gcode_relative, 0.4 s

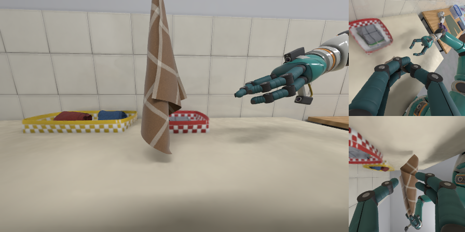R 448 -189 926, 0 91 -42, -100 -1 -2, 34, tips 0 -26 146, 12 25 146, -12 25 147. L 435 30 1131, 26 -68 -69, -58 -68 45, 0, tips 0 4 145, 12 -1 147, -12 -3 148. Base. Head -3 12. Camera 185 -5 932, 98 -5 -21, -5 -100 0

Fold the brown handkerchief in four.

T1 G91 G1 X10.7 Y29.6 Z2.8 A1.1 B0.1 C3.8 S28.7
T1 M100 (thumb) 0.0 3.9 -0.6
T1 M100 (index) 0.0 -2.6 -0.7
T1 M100 (middle) 0.0 -2.4 0.0
